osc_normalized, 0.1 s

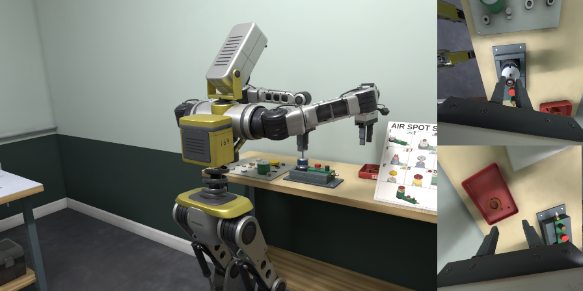R 544 -328 153, 0 0 -100, -100 8 0, 50. L 384 -122 133, 0 0 -100, 97 -26 0, 20. Base. Camera -975 -908 536, 71 67 -23, 67 -74 -6

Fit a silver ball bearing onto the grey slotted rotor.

[0.000, 0.000, 0.000, 0.000, 0.000, 0.000, 0.08, -0.003, 0.000, -0.011, 0.000, 0.000, 0.000, 0.78, 0.000, 0.000, 0.000]
